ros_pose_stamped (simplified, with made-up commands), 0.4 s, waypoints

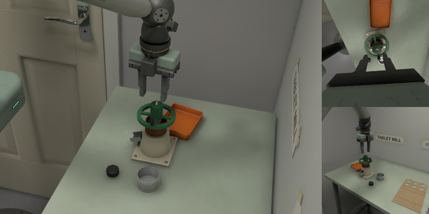R 567 71 197, 0 0 -100, 99 -12 0, 44. Camera 770 -739 806, -17 77 -62, 97 25 4
pose: {position: {x: 0.5670, y: 0.0711, z: 0.1966}, orientation: {x: -0.748, y: -0.663, z: 0.002, w: 0.000}}
gripper: {position: 0.0440}

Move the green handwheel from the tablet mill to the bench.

pose: {position: {x: 0.5745, y: 0.0811, z: 0.1546}, orientation: {x: -0.749, y: -0.663, z: 0.001, w: -0.001}}
